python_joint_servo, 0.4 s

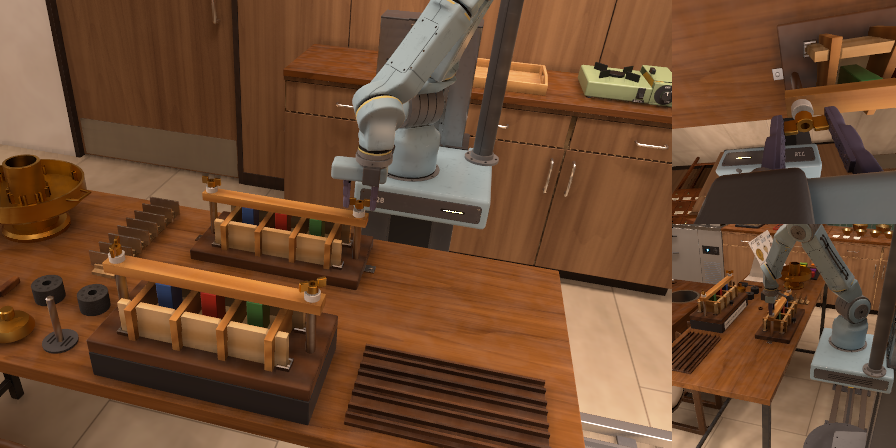R joints -40 32 -56 131 33 45 -67, 425 -29 158, 0 0 -100, 10 -100 0, 41. Torso joints 591. Base. Camera 1417 124 704, -84 -19 -51, -24 97 5
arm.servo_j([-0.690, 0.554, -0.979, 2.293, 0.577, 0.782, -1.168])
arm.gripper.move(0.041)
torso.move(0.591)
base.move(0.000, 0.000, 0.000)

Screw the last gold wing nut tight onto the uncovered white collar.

arm.servo_j([-0.778, 0.661, -1.130, 2.263, 0.662, 0.904, -0.821])
arm.gripper.move(0.030)
